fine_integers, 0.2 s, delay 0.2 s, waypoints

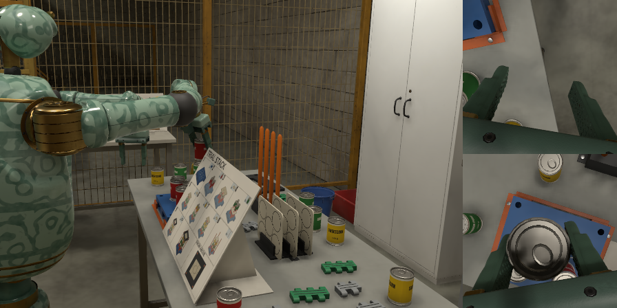R 645 -38 232, 39 0 -92, 5 -100 2, 52. L 514 188 159, 1 0 -100, -61 79 0, 66. Base. Camera -359 -1138 563, 70 67 -23, 69 -72 1
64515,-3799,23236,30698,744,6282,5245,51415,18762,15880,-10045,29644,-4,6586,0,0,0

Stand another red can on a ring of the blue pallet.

64432,-899,18147,30655,738,6422,4058,51411,18666,15872,-10150,29603,-22,6586,-7,2,-1
